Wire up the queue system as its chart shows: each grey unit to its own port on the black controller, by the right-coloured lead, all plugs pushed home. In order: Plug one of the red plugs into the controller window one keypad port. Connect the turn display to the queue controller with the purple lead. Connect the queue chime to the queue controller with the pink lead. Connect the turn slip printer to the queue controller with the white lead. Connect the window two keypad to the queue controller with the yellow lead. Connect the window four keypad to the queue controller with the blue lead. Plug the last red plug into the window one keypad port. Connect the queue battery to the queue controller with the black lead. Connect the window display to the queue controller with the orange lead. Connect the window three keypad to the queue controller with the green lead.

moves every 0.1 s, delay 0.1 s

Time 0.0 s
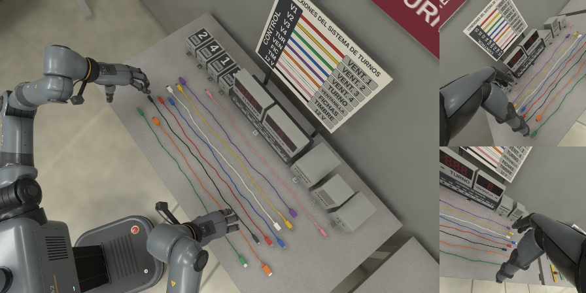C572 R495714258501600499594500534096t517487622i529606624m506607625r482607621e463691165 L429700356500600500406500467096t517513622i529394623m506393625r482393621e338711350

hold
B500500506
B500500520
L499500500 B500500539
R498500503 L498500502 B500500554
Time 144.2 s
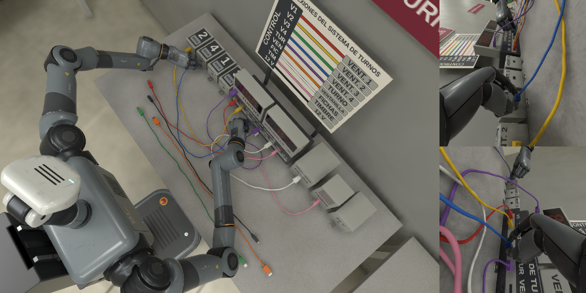C572 R527779360557570543465474590001t515535623i525560625m506545563r486543556e502750230 L470779439556571543423525559001t515464623i525440624m506455563r486457556e374701383

hold
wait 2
R502501501501500501500 L501501501499500499500
R503502502502500502500 L502502502497500497500
R502502502 L503502501
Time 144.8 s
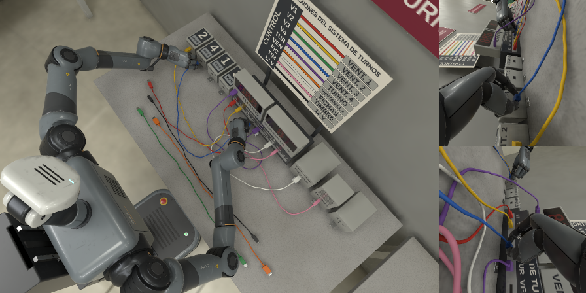C572 R528780360557570543465473590001t515535623i525560625m506545563r486543556e502750230 L470779439557571542423527558001t515464623i525440624m506455563r486457556e374702383

R502501503 L503501501
R502499503 L503500501
R502499502 L503500501
R503500502 L503500502
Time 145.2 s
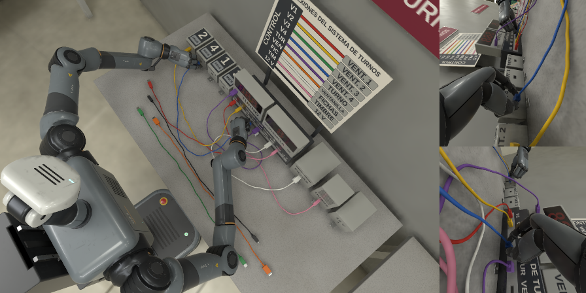C572 R528780361556570544465472589001t515535623i525560625m506545563r486543556e502750232 L472780440558571541424529558001t515464623i525440624m506455563r486457556e376703383

R504500503t501509497 L504500503
R505501503t502512496i499489496 L505501504t502491497i499510496
R506502503t502515495i499486494 L505502504500499500500t503488496i499513495
Rt503517494i499484493 Lt503485495i499515494
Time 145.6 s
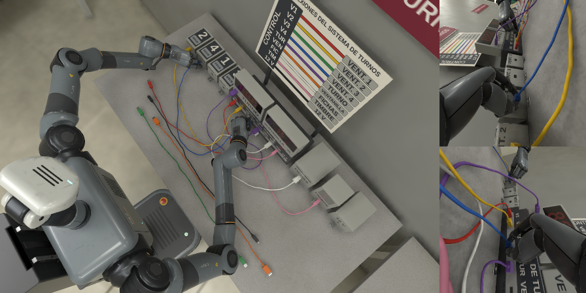C572 R529780362556570544465472589001t515535623i525559624m506545563r486543556e502750233 L472780440558571541424529558001t515465623i525440624m506455563r486457556e377704383

Rt503519493i498482492 Lt504483494i499516494
Rt504521492i499481492 Lt504480493i499518492
R503501502t504522491i498480491 Lt504478492i498520491
hold
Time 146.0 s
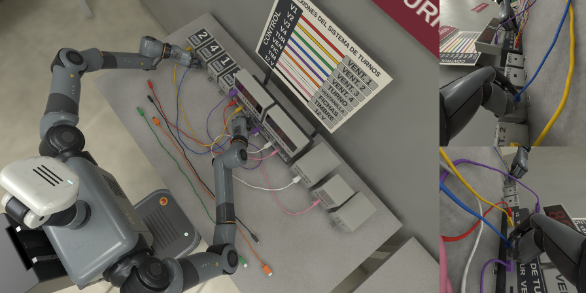C572 R530780362556570544465472589000t514535623i525559624m506545563r486543556e502749233 L473780441557571541423529557000t514464623i525441624m506455563r486457556e378705383

L503501502
R505501502500499500500 L505501503500499501500
R507502503500498501500 L506501504500499502500
R509502504 L507502505
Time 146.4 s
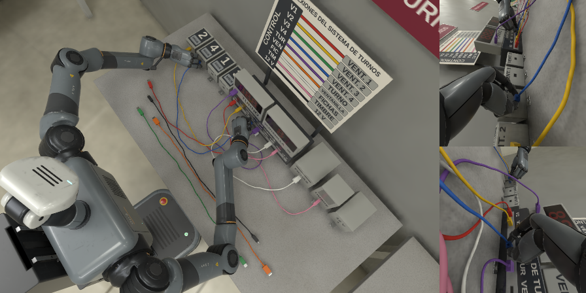C572 R530780362555570544464472589000t514536622i525559624m506545563r486543556e503749233 L473780441556571542422528556000t514464622i525441624m506455563r486457556e378704383

R510504505 L509503507500499500500
R511505506500501500500 L509504508500498500500
R512505506 L510504508500498500500
R511505507499502499500 L512505508
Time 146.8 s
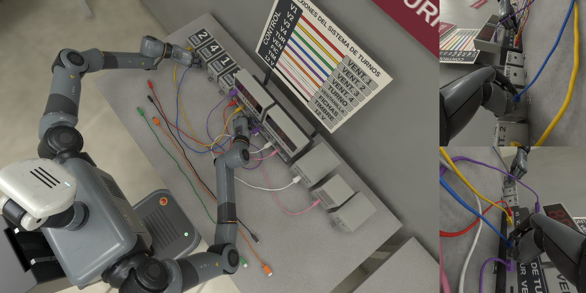C572 R531780363555571545464471589000t514536622i525558624m506545563r486543556e504748234 L473780441555572542421528555000t514464623i525441623m506455563r486457556e379705383

R510505506 L512505508501499501500
R511505506
L509504508500499500500
R511504505500500500500 L509503508500500499500
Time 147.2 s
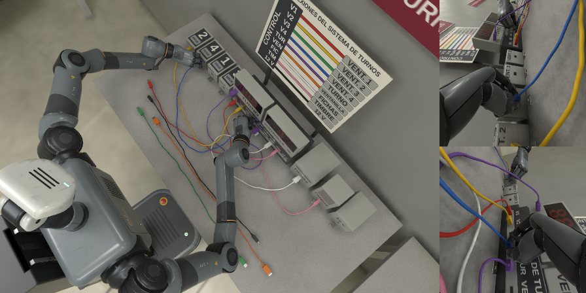C572 R531780363556570544465472589000t514535622i525558624m506545563r486543556e503748235 L475780442555572543421527555000t514464623i525442623m506455563r486457556e380706383

R512503505500499500500 L508502508500501500500
L509502508500501500500
hold
R511503506
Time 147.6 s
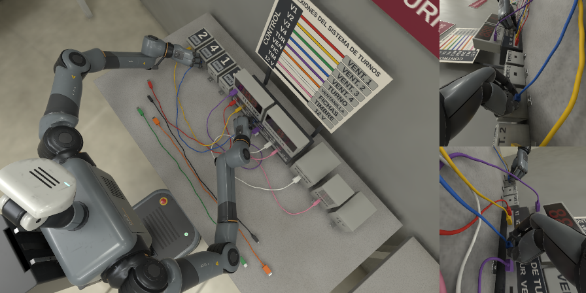C572 R531780363555571545464471589000t514535622i525558624m506545563r486543556e504748234 L475780442555572542422528556000t514464623i525442623m506455563r486457556e381706383

hold
hold
Le503507499
L508503508e499514497
Le498516496
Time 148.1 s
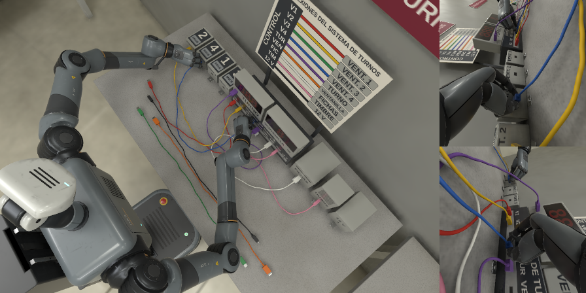C572 R531780363555571545464471589000t514535622i525558624m506545563r486543556e504748235 L475780442555572542422528556000t514464623i525442623m506455563r486457556e380706383

L509503508e500516496
Le501517496
Le501517495
R509503505t503513496i499489495 L507502507t503488496i499511496e500514496
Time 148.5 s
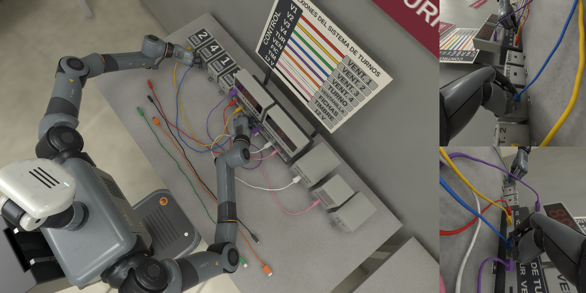C572 R531780363555571545464471589000t514535622i525558624m506545563r486543556e504748235 L475780442555572542422528556000t514464623i525442623m506455563r486457556e378712382

R505502503t500501500i500499500 L504501504t500499500i500501500e496508497
R502500501t500499500i500501500 L502501502t500501500i500499500
R500500500t500499500i500501500 L501500501t500501500i500498500
R499497499t500498500i500501500 L499497499t500501500i500498500
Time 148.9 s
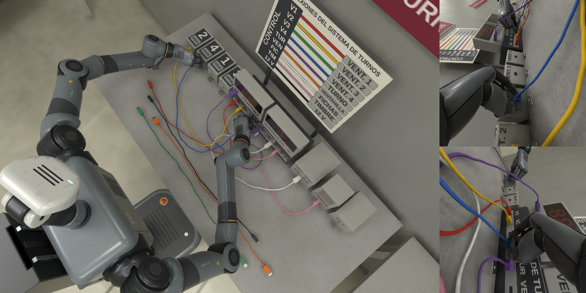C572 R531780363555571544465471589002t514533623i525560624m506545563r486543556e503748234 L475780442555572542422528556003t514467623i525440624m506455563r486457556e375715380

R497491498t500498500i500502500 L497491497t500502500i500498500
R495485497500499500500t501491500i501508500m500499504r500499503 L495486497t501510500i501491501m500501504r500501503
R492480494t502491500i501509500m500500506r500498506e511491492 L493483497t503512500m500500506r500502506
R487481484499502500500t502493501i501506501m500500506r500497507 L489484494500498500500t503509500m500500506r500503507
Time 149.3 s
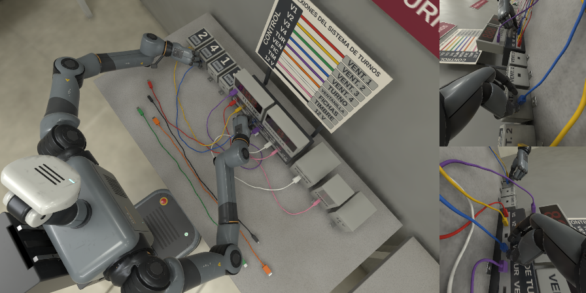C572 R530776362555571545464472589010t515529623i525565624m506544565r487542558e505747232 L474776441555572542422528556010t514472623i525434624m506456565r487458558e373713381

R479487469499506500500m500500506r500499506 L480487487500494500500t502503500m500500506r500502506
R478492457500510500500m500500505r500500505 L471490481500491500500i500499500m500500505r500500505
R486495451500515500500t501499500m500499505 L466493478500490500500m500501505
R496498449499519500500 L468496479501489500500
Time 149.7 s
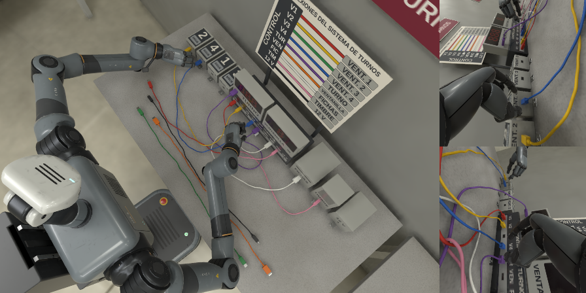C572 R522770348559571538474472592017t516524624i526569625m506544573r487540565e502750222 L464771435551572548416527548018t517478623i526430625m506456573r487460565e359706378

R503501449499521500500r500500501 L475499484501486500500r500500501
R506502450499521500500i500501500 L480501487500484500500
R507501448498522499500 L479501488500481500500
R508500445498524499500 L475499488501479500500
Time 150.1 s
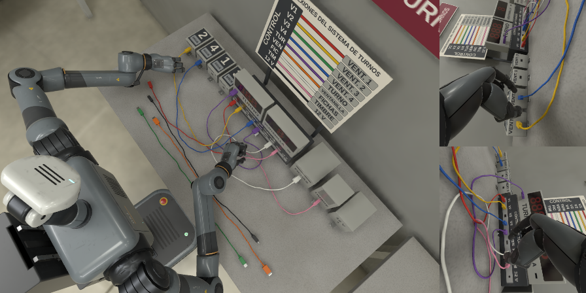C572 R523770325567572519503473596017t517523623i526569625m506544575r487540567e490757208 L453771428539572557408527529018t517478623i526430625m506456575r487460567e343708368

R508500443499525500500 L472498489502478501500
R508500442499525500500 L473498489502478501500e488554448
R509501443498524499500 L475498489501478500500
R510501443498524499500e478499480 L475499488501478500500
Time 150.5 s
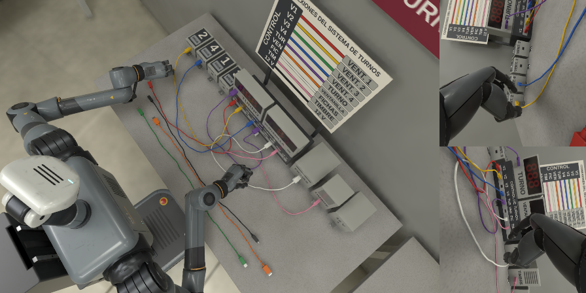C572 R526769299569572493536474590017t517523623i526570625m506544575r487540567e477760197 L440770423518572567403526499018t517478623i526430625m506456575r487460567e333729348

R510501442498525500500e479499482 L476500488501478501500
R510501442498525500500e478498484 L477501488501478501500
R509501442498525500500e478497486 L480501489501478500500
R510501442498525500500e480497487 L483504490501478500500
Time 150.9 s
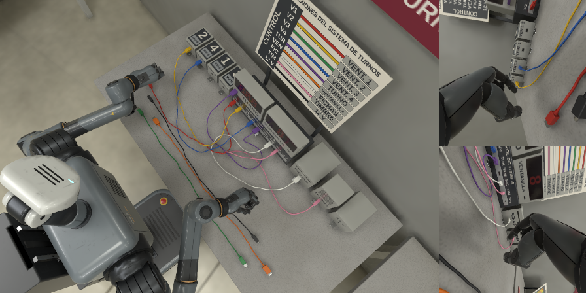C572 R530770274562572468565475572017t517523623i526570625m506544575r487540567e467759188 L428770418495571570408525468018t517478623i526430625m506456575r487460567e335746328

R510504446498524499500 L486511492501481500500
R509509452498523500500 L489518493500486500500
R505516468498517500500 L495520495500490500500
R502521486499509500500 L500519498500494501500
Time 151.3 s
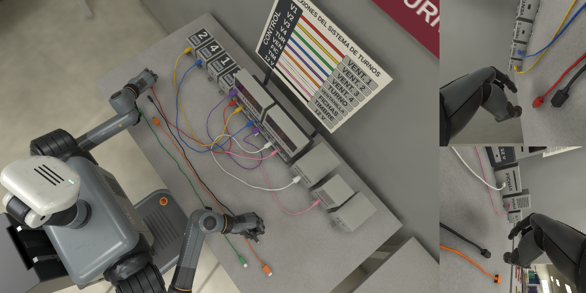C572 R534772251548571449585476547017t517523623i526570625m506544575r487540567e459758183 L420776414477571567419525446018t517478623i526430625m506456575r487460567e344756314

R501517496499504500500 L502512500501497501500
R500509499 L502506500
L501502500500499500500
R500501500
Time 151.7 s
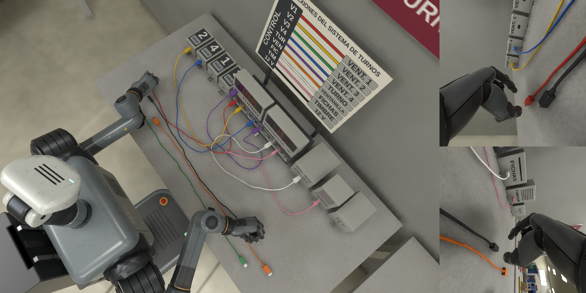C572 R534778249545571445588476542017t517523623i526570625m506544575r487540567e457758184 L420780414474570566422524443018t517478623i526430625m506456575r487460567e348758310

L500500500
hold
hold
L500506501t500499500i500501500
L500512502499499499500t500496500i500504500
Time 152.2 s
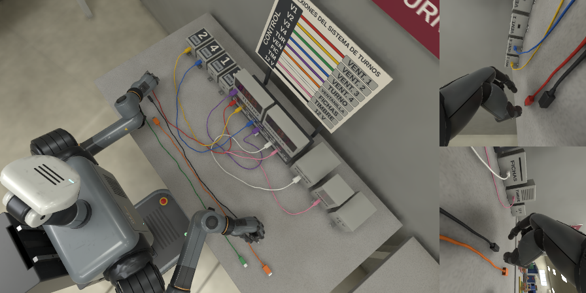C572 R534778249545571445588477542017t517523623i526570625m506544575r487540567e457758184 L420780414473570566422524442018t517478623i526430625m506456575r487460567e348759310

L501515502499498499500
L501516501t500496500i500504500
L500515500t501495499i500505499m500500499r500500499
L500511500t500500501i500501500m500499500r500500501
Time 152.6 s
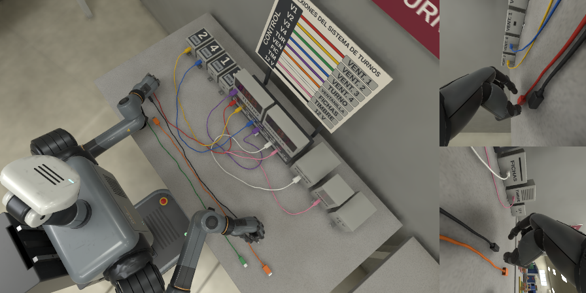C572 R534778249545571445588477542017t517523623i526570625m506544575r487540567e457758184 L421787415473571565423524441012t517473623i525434625m506456575r487460567e351760308

L500506500t501497499i500504499m500500499r500500499
L500505501t502490498i499510497m500500497r500500498
Lt504485496i499515495r500500497
Lt503503501i500496501m500500501r500500501
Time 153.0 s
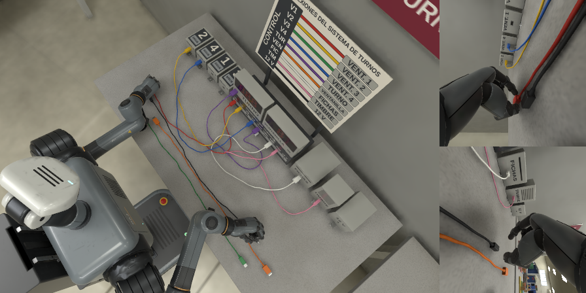C572 R534778249545571446588476542017t517523623i526570625m506544575r487540567e457758184 L421789414472571565423525441005t514470622i525439623m506456574r487460566e351760308

Lt504507502i501492502m500500503
Lt503502501i500498501
Lt503491498i499511497m500500498r500500498
Lt504482494i498521492r500500497
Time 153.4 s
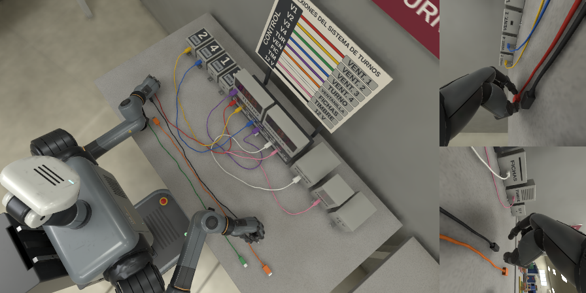C572 R534778249545571445588477542017t517523623i526570625m506544575r487540567e457758184 L421789415473571565423525441005t515468622i525436624m506456575r487460566e352760308

Lt504480493i498520492m500500497
Lt504480493m500500497r500500497
Lm500500497r500500497
Lt506481493i499519492m500500497
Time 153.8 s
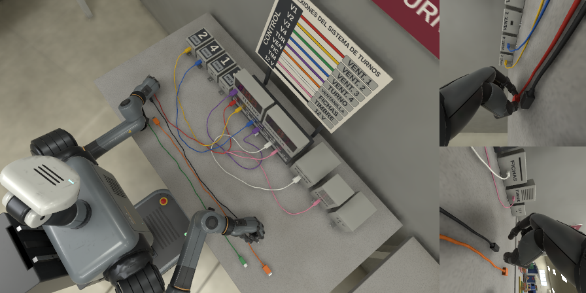C572 R534778249545571445588477542017t517523623i526570625m506544575r487540567e457758184 L421789415473571565423525441000t514465622i525441623m506456571r487460563e352760308

Lm500500497r500500497
L499502500m500500497
L499499500
L499495500m500500497r500499498
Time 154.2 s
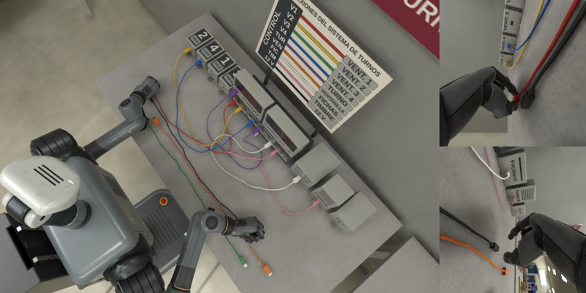C572 R534778249545571445588476542017t517523623i526570625m506544575r487540567e457758184 L421789415473571565423525441000t513464622i525441624m506456567r487460560e352760308

L500489500t507485495i499516493m500500497r500499498
L500486500t506492498i499509497
L500485500t505494499i499507498m500499498r500499498
L500487500
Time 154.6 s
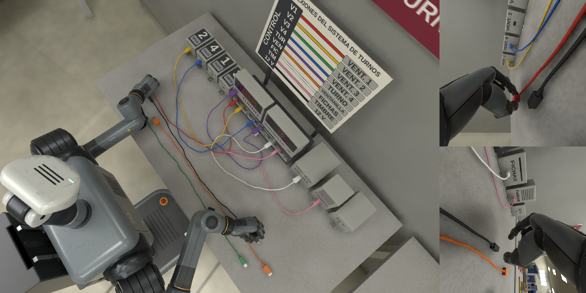C572 R534778249545571445588477542017t517523623i526570625m506544575r487540567e457758184 L420785415473571565423525441000t514465622i525441624m506456564r487459558e350760309

L500492500r500499499
Lt502491498i499510497r500499500
hold
hold
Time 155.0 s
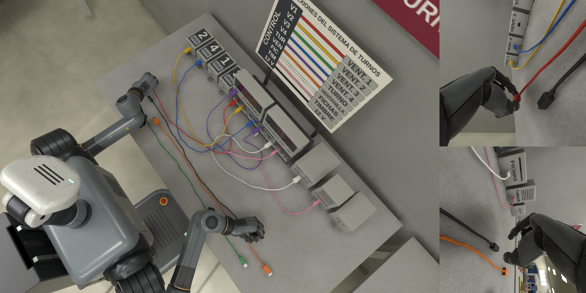C572 R534778249545571445588477542017t517523623i526570625m506544575r487540567e457758184 L421781415473571565423525441001t516466623i525441624m506455563r486458556e350759310

hold
L502491497500502500500
L505480494499506500500e486492510
L513475492498511500500e482488519
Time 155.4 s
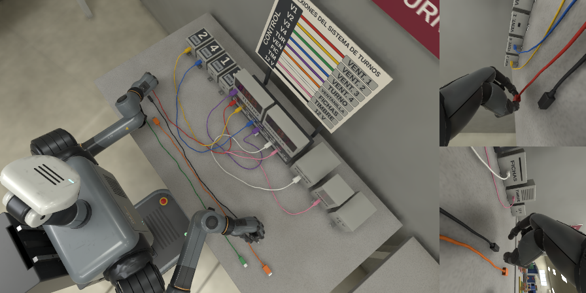C572 R534778249545571445588477542017t517523623i526570625m506544575r487540567e457758184 L421780414473571565422525442001t515466623i525441624m506455563r486457556e349759310

L522477493498516500500e482486526
L528485496498521500500
L531493500498524501500t502488496i499511496
L534497502497526501500t503485495i499514494
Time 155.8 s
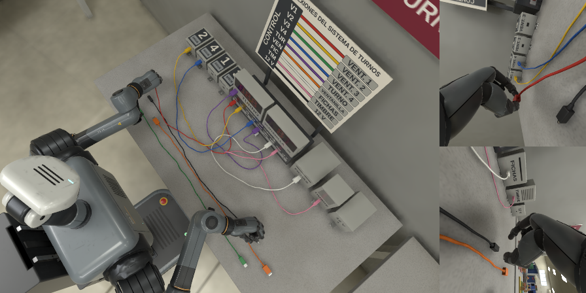C572 R534778249545571445588476542017t517523623i526570625m506544575r487540567e457758184 L430771411489573568411523460001t515466623i525441624m506455563r486457556e341753321

L536499503497527500500t503483494i499516493
L536500504497527500500t504481493i498518492
L537501504497526500500t505479492i498520491
L538501503497526500500t506478491i498521490
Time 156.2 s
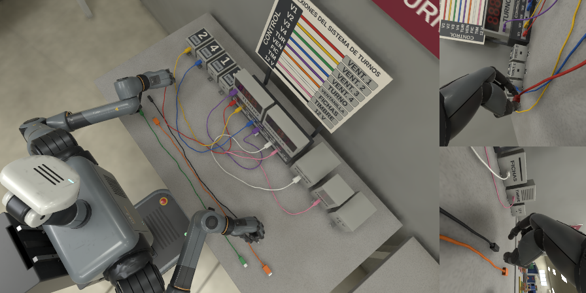C572 R534778249545571445588476542017t517523623i526570625m506544575r487540567e457758184 L446770412514575564402521497000t513465622i525442624m506455563r486457556e337740342

L536500503498525500500t507479492
L524499504498518500500
L512499504498511500500
L507499502499507500500
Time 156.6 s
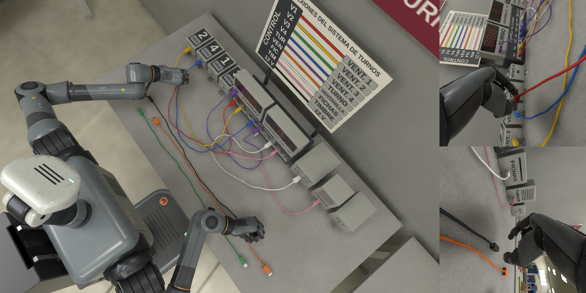C572 R534778249545571445588477542017t517523623i526570625m506544575r487540567e457758184 L462770413533577554406520529000t512464622i525442624m506455563r486457556e343719364

L507500500499506500500
L508501501499506500500t508482494i499518492
L510501500499507500500t508485495i499515494
L514502494499509500500t507487496i499514495
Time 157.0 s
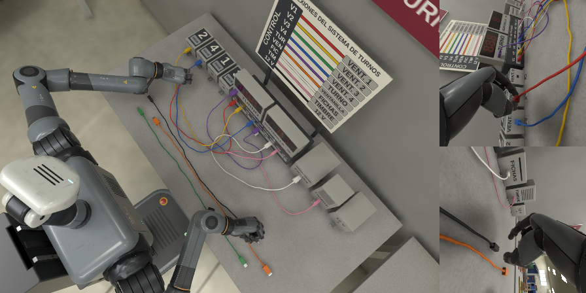C572 R534778249545571445588476542017t517523623i526570625m506544575r487540567e457758184 L465770414539578550410521538000t513464622i525442624m506455563r486457556e347708371

L511501497499507501500t506489497i499511496
L504499506500504500500t506485495i499515494
L504499508501504499500t505483494i498518492
L507500505501505499500t504488496i499513495
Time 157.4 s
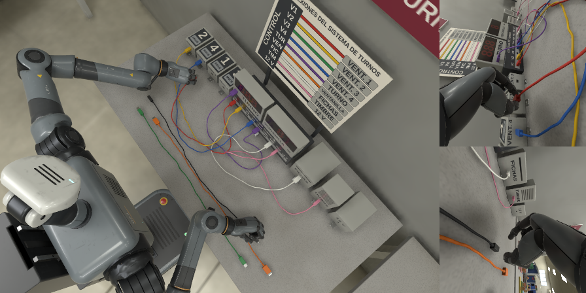C572 R534778249545571445588477542017t517523623i526570625m506544575r487540567e457758184 L470770414543578546414521546001t515465623i525441625m506455563r486457556e356694377

L509501503500506499500t504491498i499509497
L510502502500506499500
L511502503501506499500
L512503503501506499500
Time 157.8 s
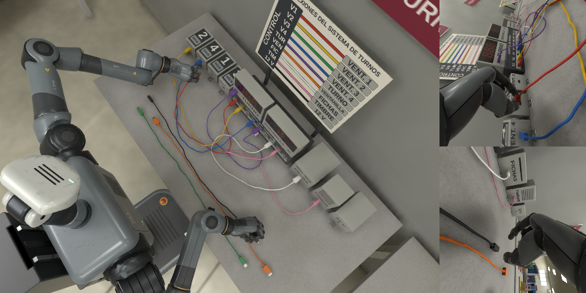C572 R534778249545571445588477542017t517523623i526570625m506544575r487540567e457758184 L474770417549576543418522553001t516466623i525441625m506455563r486457556e366689381

L514504507503506496500
L514505509504506495500
L509504507503504496500
L504501503
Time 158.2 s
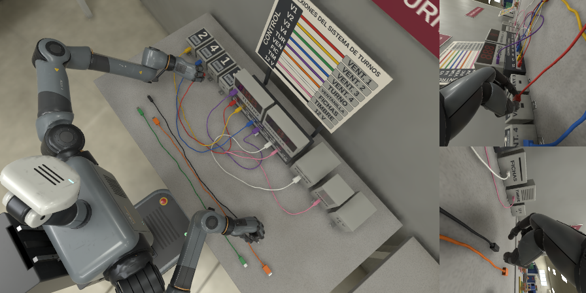C572 R534778249545571445588477542017t517523623i526570625m506544575r487540567e457758184 L479772419555572541424524561001t516466623i525441625m506455563r486457556e371692382

hold
hold
Lt502490497
hold
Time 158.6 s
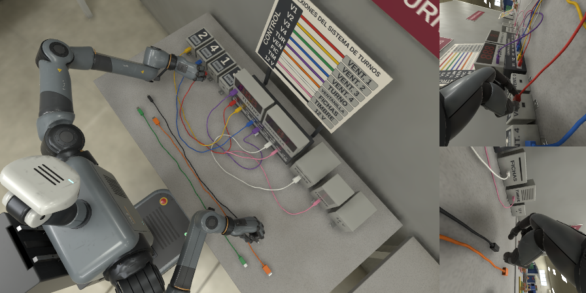C572 R534778249545571445588477542017t517523623i526570625m506544575r487540567e457758184 L480772420557571541425524562001t516466623i525441625m506455563r486457556e372693383

hold
hold
L500505500
L500511501
